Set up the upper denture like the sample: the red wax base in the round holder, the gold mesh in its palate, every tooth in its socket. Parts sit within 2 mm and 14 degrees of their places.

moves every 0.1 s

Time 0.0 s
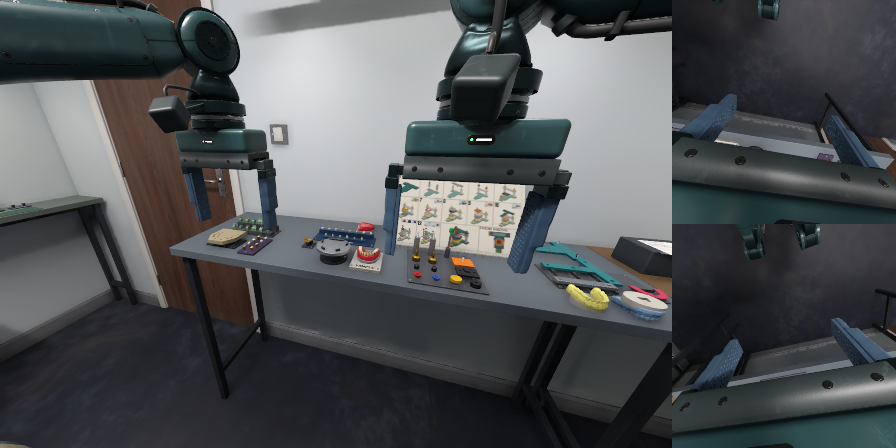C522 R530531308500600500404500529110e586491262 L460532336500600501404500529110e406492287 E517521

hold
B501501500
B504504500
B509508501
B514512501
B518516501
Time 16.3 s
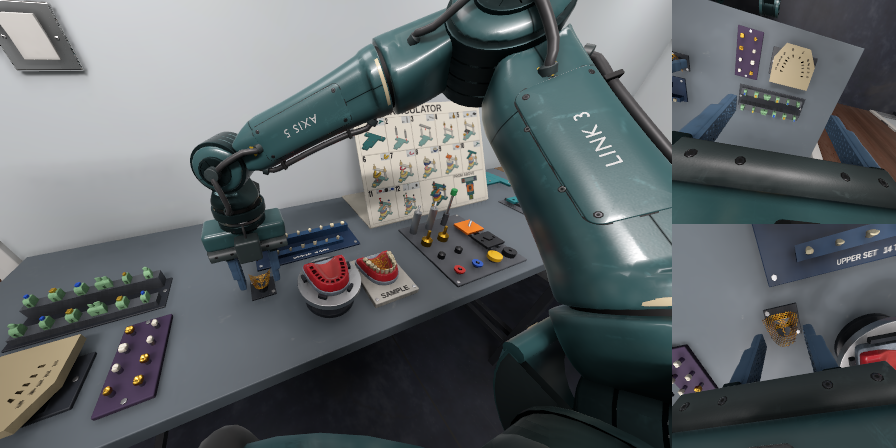C536 R466582323500600500593500537046e534498320 L403528287499600501408500460110e393488214 E477535

R500501499500500500497
hold
R500500500500500500497
hold
R500500500500500500497
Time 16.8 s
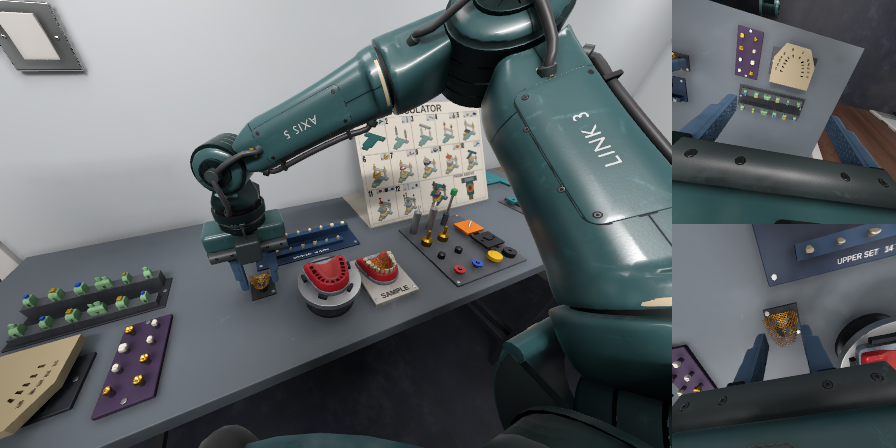C536 R466582323500600500593500537038e534498320 L403528287499600501408500460110e393488214 E477535

hold
R500500500500500500497
hold
R500500500500500500497
hold
R500496500
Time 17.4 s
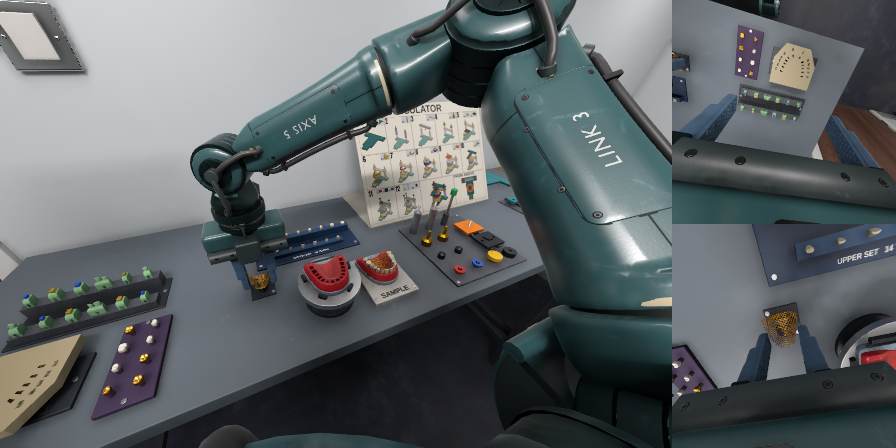C536 R466582323500600500593500537034e534498320 L403528287499600501408500460110e393488214 E477535

R500488500
R504477500
R512466499
R525464498
R542472496e545485490
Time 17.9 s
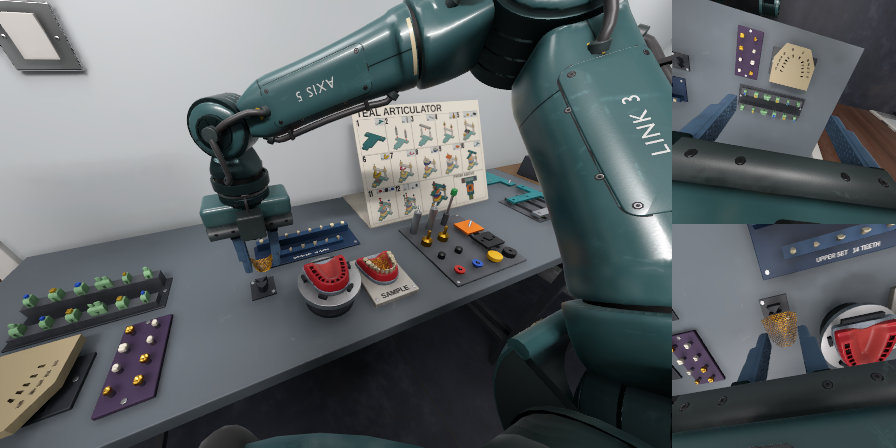C536 R471570323500600500593500537034e542493318 L403528287499600501408500460110e393488214 E477535

R554484495e555489490
R557493495e557496491
R549501496
R534508497
R518509498
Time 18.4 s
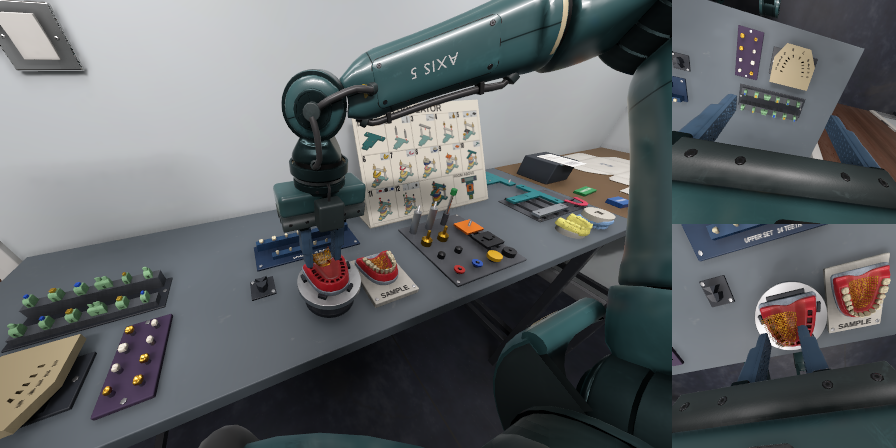C536 R495567320499600500593501538034e567492314 L403527287499600501408500460110e393488214 E477535

R507507499
hold
hold
hold
R500505500
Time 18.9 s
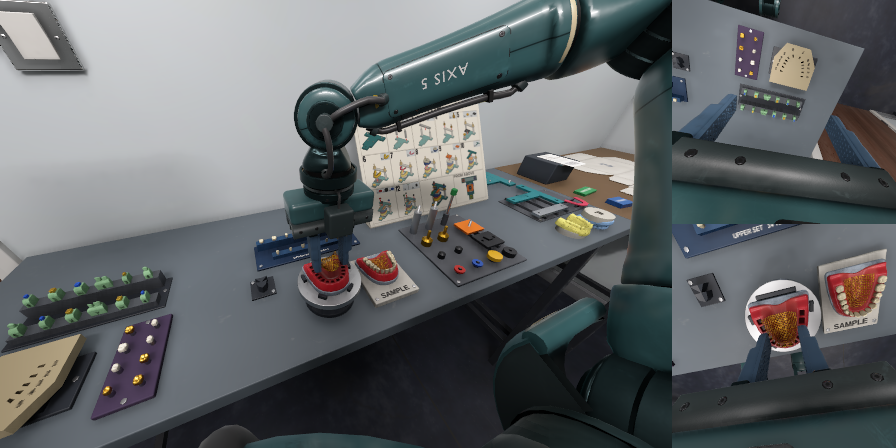C536 R497568320500600500593500538034e568492314 L403527287499600501408500460110e393488214 E477535

R500510500500501500500
R500511500
R500507501500501500507
R500503501
hold
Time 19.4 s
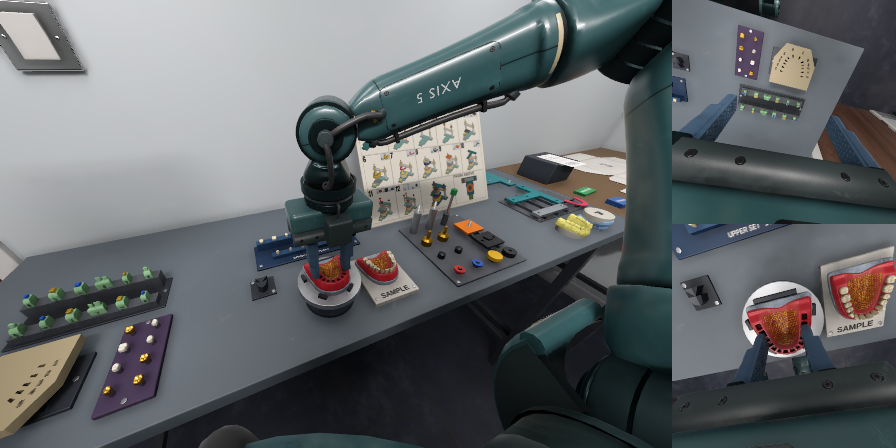C536 R497572320500600500593500536041e568493315 L403528287499600501408500460110e393488214 E477535

R500502500
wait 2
R500491500500499500500
R497482503500496500477
R485482512500483501500
R473490522500469500500e478508514
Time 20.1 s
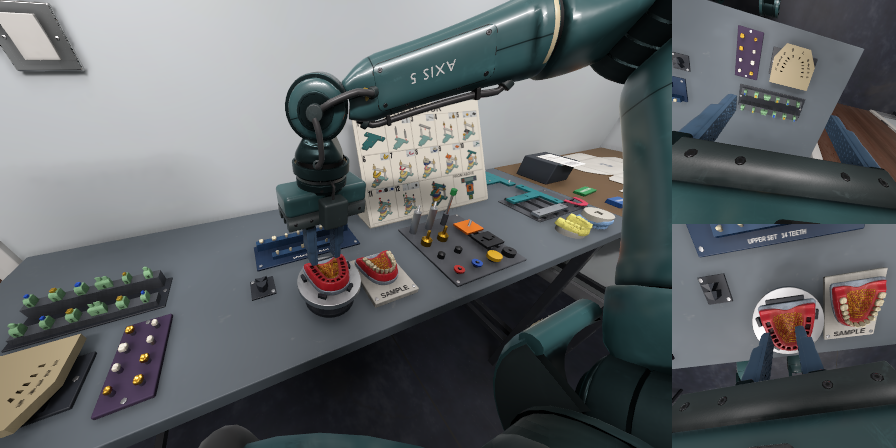C536 R493566324500600500586500551024e567493316 L403527287499600501408500460110e393488214 E477535

R466499529500460500500e469513519
R464504531500456500500e466517520
R463509531500455501500
R463512531500455501500
R463513531501455501500
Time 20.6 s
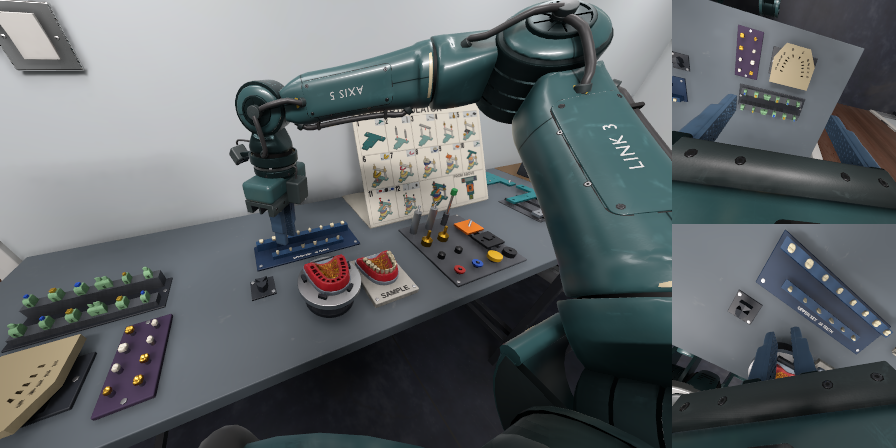C536 R475569340500600499525501597018e549503326 L403528287499600501408500460110e393488214 E477535

R463513531501456501500
R465514530501458501500
R469515527501462501500e464521504
R479516518501474500500e475517502
R489515509501487500500e487512502
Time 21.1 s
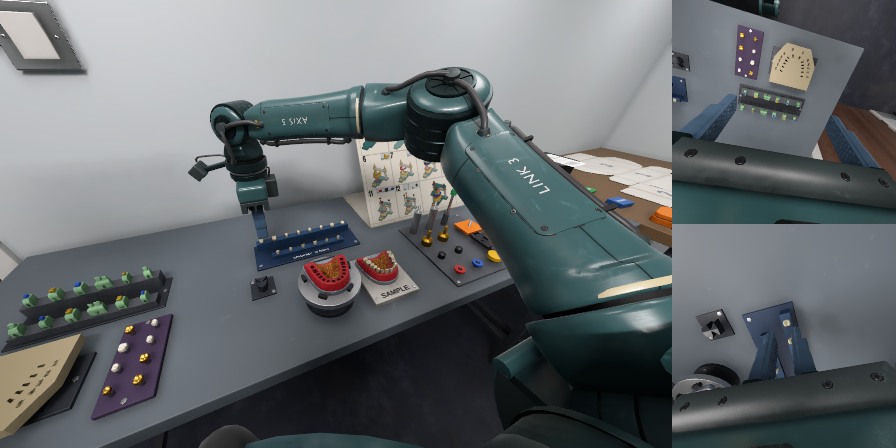C536 R460577352500600500465501593018e531516330 L403528287499600501408500460110e393488214 E477535

R497511503e497506502
R499506501500499501500e500502501
hold
hold
hold
R501503501
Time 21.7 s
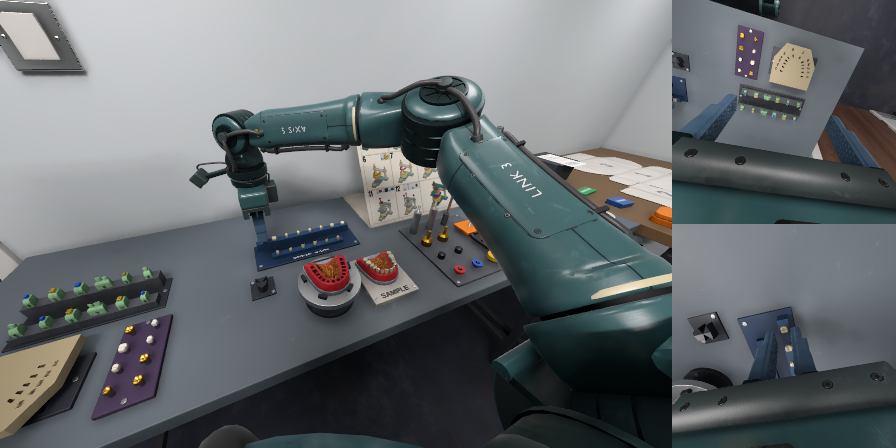C536 R459580352500600499463500593018e530517330 L403528287499600501408500460110e393488214 E477535

R501507502
R501509502
R501507501500500500489
hold
hold
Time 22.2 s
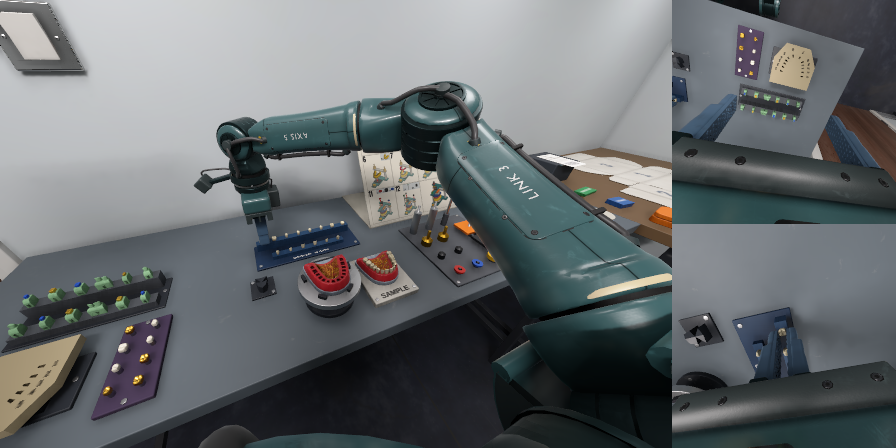C536 R460583353500600500463500593009e530519331 L403528287499600501408500460110e393488214 E477535

hold
R500499499
R500491499
R501482498500503500500
R511477488500515500500
R523477476500530499500
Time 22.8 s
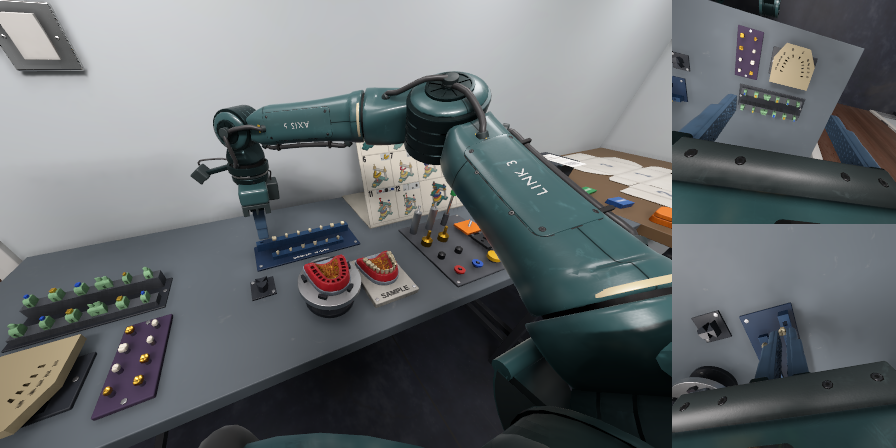C536 R461577351500600500471500596008e533515330 L403528287499600501408500460110e393488214 E477535

R532480467500541499500
R536483463500547500500e538468487
R537485462500550500500e539468483
R538485462499550500500e537470480
R537489462499548499500
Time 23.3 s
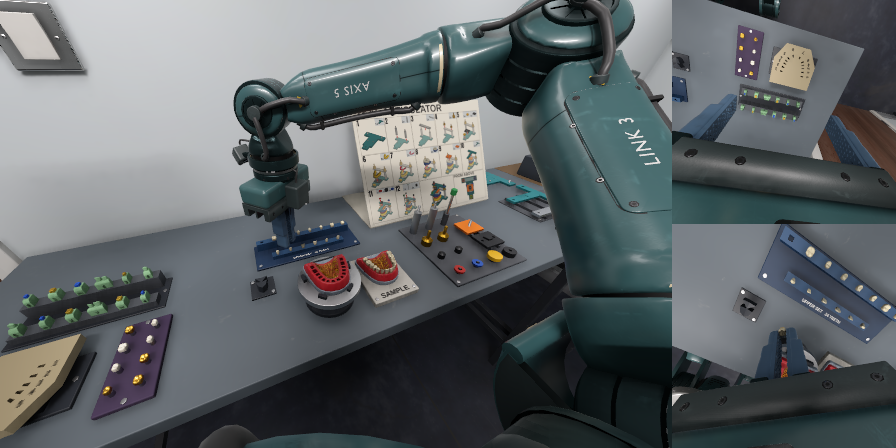C536 R477568335499600501542499591008e552499323 L403527287499600501408500460110e393488214 E477535

R534493465499545499500
R524501474499533499500
R515507484499520500500
R507508493500509500500
R502505498
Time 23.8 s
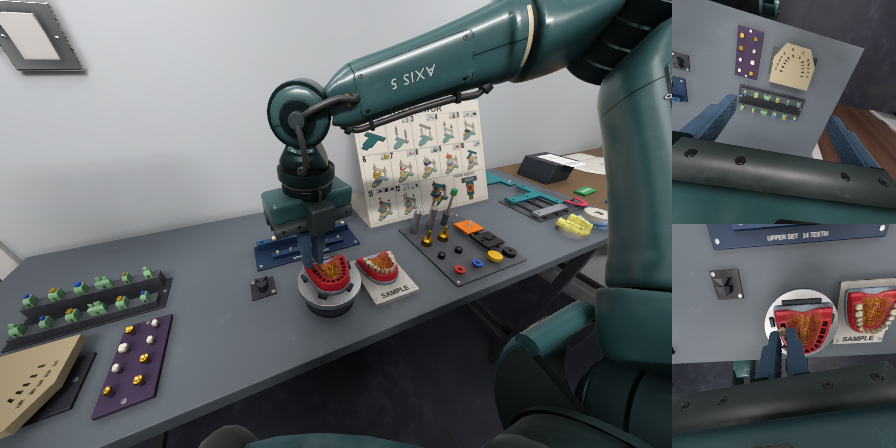C536 R490568321499600500586500552008e562493317 L403528287499600501408500460110e393488214 E477535

hold
hold
hold
R500502501
R500505501
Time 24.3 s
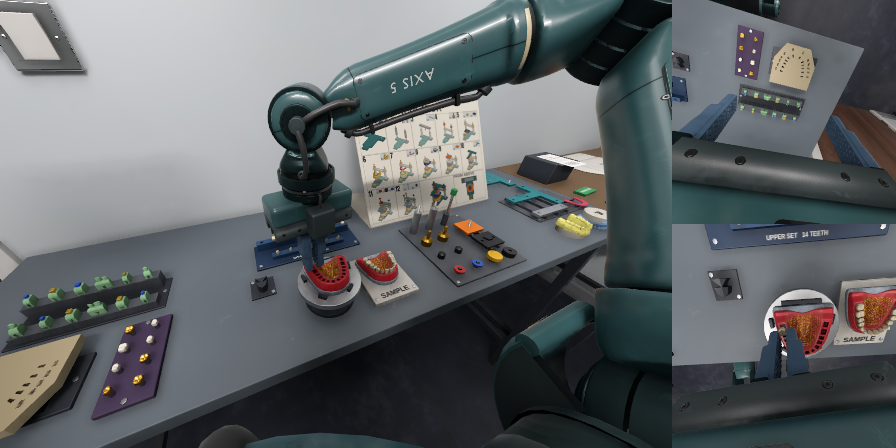C536 R490569321500600500586500552008e562494317 L403528287499600501408500460110e393488214 E477535

R500506500
R500505500
R500504499
R500503499
R500502499
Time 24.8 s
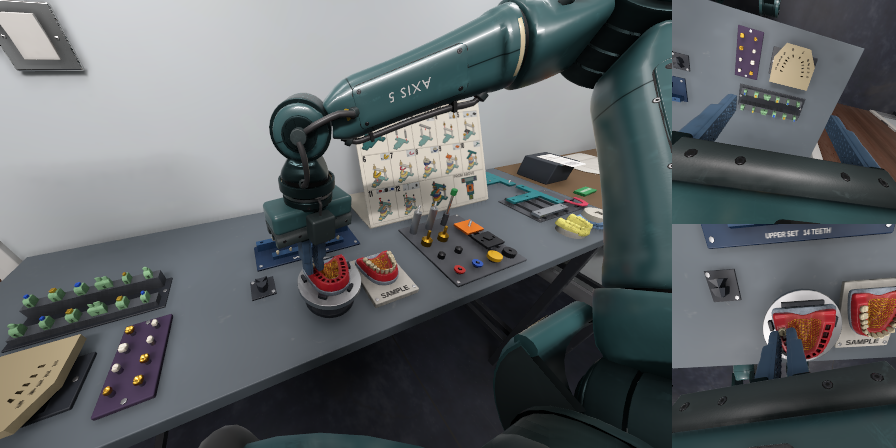C536 R490571321500600501586500552008e562494318 L403528287499600501408500460110e393488214 E477535

hold
hold
R500501500499501500507
hold
hold
hold
